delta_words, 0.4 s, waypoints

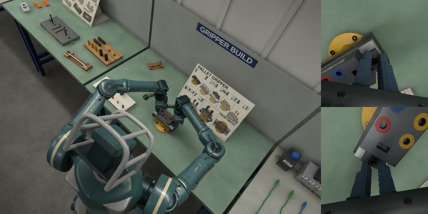R 222 1146 693, 0 100 0, -1 0 100, 12. L 115 1148 784, 0 100 0, 0 0 100, 12. Base. Camera 1253, 9 82 57, 99 -11 0

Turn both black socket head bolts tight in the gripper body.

R left 2 down 1 near 3 cw 30 close 12 L right 1 away 3 cw 30 close 11 B500500500
